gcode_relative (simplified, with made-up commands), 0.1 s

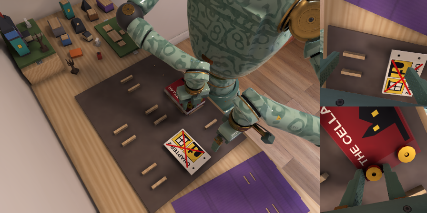R 326 80 54, 1 0 -100, -90 43 0, 32. L 363 280 136, 0 -1 -100, 99 -11 0, 110. Base. Camera 717 342 823, -34 -38 -86, -74 67 0

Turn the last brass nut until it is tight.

T1 G91 G1 X0.0 Y0.5 Z-0.2 A0.0 B0.0 C12.0 S31.8
